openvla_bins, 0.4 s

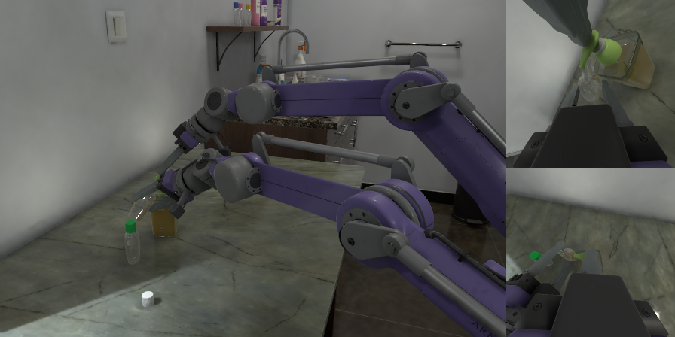R -227 2 1028, -68 62 39, 23 -33 92, 0. L -262 82 996, -76 34 55, 64 54 55, 42. Camera 524, 1 -94 -33

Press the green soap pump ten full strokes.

128 128 128 128 128 128 1 128 128 128 128 128 128 116
